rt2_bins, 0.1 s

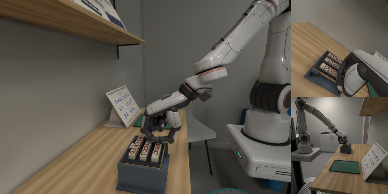R 490 231 102, 7 2 -100, 100 -4 7, 0, tips 24 57 153, 27 73 155, 9 62 92, -14 58 82, -30 58 75. Base. Camera 418 679 379, 24 -94 -24, -97 -24 -3

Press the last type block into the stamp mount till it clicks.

0 128 128 133 128 128 128 255 128 128 128 128 128 128 128 129 127 128 128 128 128 128 127 128 128 128
